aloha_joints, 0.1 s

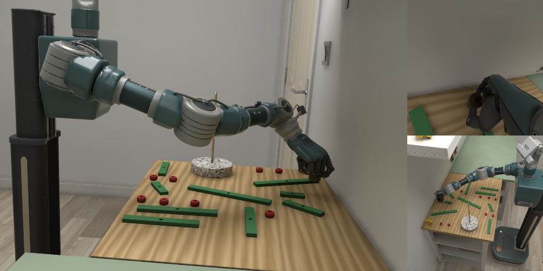R joints 70 6 -75 60 27 -79 100, 726 37 54, 19 19 -96, 76 -65 2, 14, tips 17 25 107, 18 65 108, 6 44 67, -10 40 60, -21 40 54. Torso joints 629. Base. Camera 450 -1143 409, -5 98 -21, 100 6 5
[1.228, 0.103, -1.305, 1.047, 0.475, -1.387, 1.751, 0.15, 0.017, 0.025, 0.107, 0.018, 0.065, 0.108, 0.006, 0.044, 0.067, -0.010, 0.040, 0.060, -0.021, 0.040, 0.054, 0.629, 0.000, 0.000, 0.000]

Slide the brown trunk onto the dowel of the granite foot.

[1.237, 0.188, -1.286, 1.271, 0.528, -1.430, 1.658, 0.00, 0.017, 0.030, 0.105, 0.019, 0.058, 0.105, 0.006, 0.044, 0.064, -0.010, 0.041, 0.057, -0.021, 0.041, 0.052, 0.629, 0.000, 0.000, 0.000]
